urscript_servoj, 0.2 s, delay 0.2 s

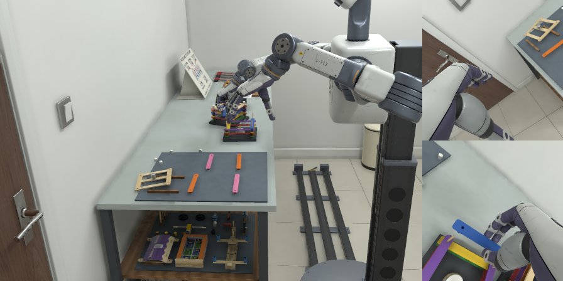R joints 68 70 -79 98 63 -48 31, 590 -386 136, 0 0 -100, 100 8 0, 15, tips 14 32 124, 24 62 125, 6 62 125, -10 40 62, -21 39 57. L joints 67 106 -40 133 94 -73 33, 374 388 368, 0 0 -100, -100 0 0, 96, tips 15 12 123, 21 -106 124, 4 -106 125, -13 -107 122, -28 -104 102. Torso joints 747. Base. Camera 236 1556 761, 20 -91 -37, -98 -20 -6
servoj([1.1933, 1.2202, -1.3799, 1.7035, 1.0945, -0.8454, 0.5481]) # right
rq_move(215) # right
set_thumb([0.014, 0.032, 0.124]) # right
set_index([0.024, 0.062, 0.125]) # right
set_middle([0.006, 0.062, 0.125]) # right
set_ring([-0.010, 0.040, 0.062]) # right
set_little([-0.021, 0.039, 0.057]) # right
servoj([1.1609, 1.8486, -0.7033, 2.3229, 1.6346, -1.2828, 0.5835]) # left
rq_move(0) # left
set_thumb([0.015, 0.012, 0.123]) # left
set_index([0.021, -0.106, 0.124]) # left
set_middle([0.004, -0.106, 0.125]) # left
set_ring([-0.013, -0.107, 0.122]) # left
set_little([-0.028, -0.104, 0.102]) # left
set_torso([0.747])
set_base([0.000, 0.000, 0.0000])

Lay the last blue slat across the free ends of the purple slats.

servoj([1.1699, 1.2284, -1.3858, 1.7217, 1.0645, -0.8262, 0.5761]) # right
rq_move(254) # right
set_thumb([0.015, 0.035, 0.124]) # right
set_index([0.024, 0.060, 0.125]) # right
set_middle([0.006, 0.060, 0.125]) # right
set_ring([-0.010, 0.041, 0.063]) # right
